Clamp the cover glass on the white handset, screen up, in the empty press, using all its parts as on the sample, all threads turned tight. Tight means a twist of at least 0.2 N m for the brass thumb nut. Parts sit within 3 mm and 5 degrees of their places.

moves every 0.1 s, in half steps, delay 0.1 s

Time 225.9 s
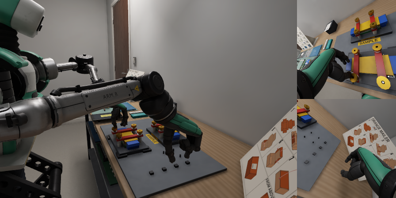C513 R522566354501600499591499541017t515524624i515569626m506544574r490540566l479539560e445520278 L468582447499600498441498419026t512472623i524431626m507430626r490460566l479461560e413512500

L499500459t506501501
L481500460t505505501
L467502475t501507502
L460500491t498511502
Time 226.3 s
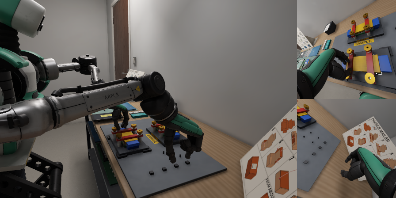C513 R523566353501600500591499541017t515524624i515569626m506544574r490540566l479539560e445519278 L466582440500600498442498419024t521470623i524431626m507430626r490460566l479461560e418513497

L467490496t495509501
L480482493t492506501e498486501
L494482494t495501500
Lt498498500
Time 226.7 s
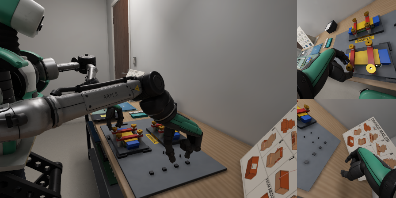C513 R522566354501600500591499541017t515524624i515569626m506544574r490540566l479539560e445519278 L462579439500600498442498419033t515479625i524431626m507430626r490460566l479461560e417511497

L499506498
L500516500t500495500i500504500m500504500
L500518500t500494500i500506500m500506500
L500512500t500494500i500506500m500506500
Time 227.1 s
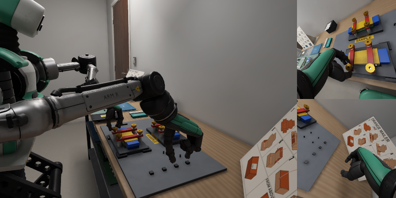C513 R522566353501600500591499541017t515524624i515569626m506544574r490540566l479539560e445519278 L462582439499600498442498419025t515474625i524434626m507434626r490460566l479461560e417513497

Lt500494500i499506500m500506500
Lt500499500i499506500m500506500
L500500500t501494498i499504498m500504498
Lt502481493i498510496m499509495r500499498l500499498
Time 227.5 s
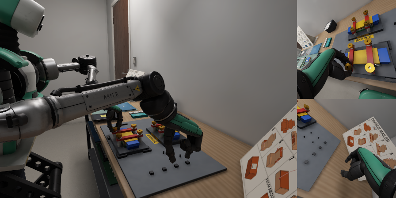C513 R522566353501600500591499541017t515524624i515569626m506544574r490540566l479539560e445519278 L462582439499600498442498419019t514472625i524438626m507438626r490460566l479461560e417513497

Lt504468488i498515494m499513493r500500497l501500497
Lt505466486i497517494m499515493l501499497
Lm499515493r500500497l501499497
Lr500500497
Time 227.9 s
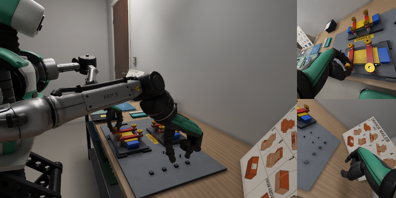C513 R522566353501600500591499541017t515524624i515569626m506544574r490540566l479539560e445519278 L462582439499600498442498419016t514469624i523438626m506439625r490460562l479460556e417513497

L500500500500506500500i498518493r500500497l500500498
L500500500500532500500i498518493r500500497l500500498
L500500500499562498500e454484536
L502500499499578498500r500499497l500499498
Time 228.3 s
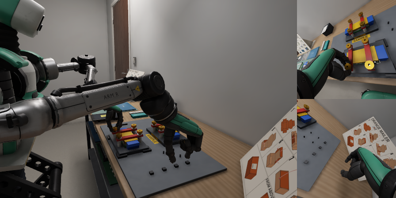C513 R522566353501600500591499541017t515524624i515569626m506544574r490540566l479539560e445519278 L462582439499600498425498434015t515470624i525438626m506440625r491460559l479460554e413511501

L502498499500580500500
L502498499500578500500e427492545
L503498498500580500500t500468486r499499499l500499498
L503498498499580498500e432494530
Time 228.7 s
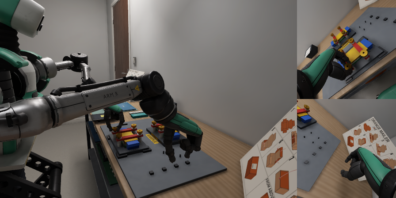C513 R522566354501600500591499541017t515524624i515569626m506544574r490540566l479539560e445519278 L462582439498600498401498486014t520469624i525439625m505441624r490459557l478459552e398510510

L502498496499580498500t497468486m500512494r499499499
L501498497500580500500
L500500496498576501500t494468486i496518493r500498499e470484508
L500498496497558499500
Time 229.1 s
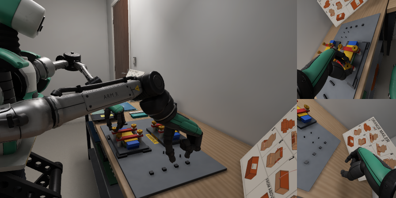C513 R523566354501600499591499541017t515524624i515569626m506544574r490540566l479539560e445520278 L462582440499600498411500546013t522468624i524438626m504443624r490457556l478458551e388508513

L499498498502476499500t491469486m501510495
hold
hold
Lt492470486
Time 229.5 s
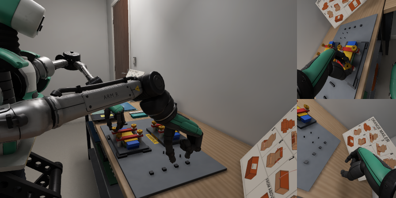C513 R522566353501600500591499541017t515524624i515569626m506544574r490540566l479539560e445520278 L461582440499600499405499531014t519468624i525438626m505441625r490457556l478458550e389508513

hold
L502500499500508500500
L502500499500524500500
L500500500500536500500t492469486
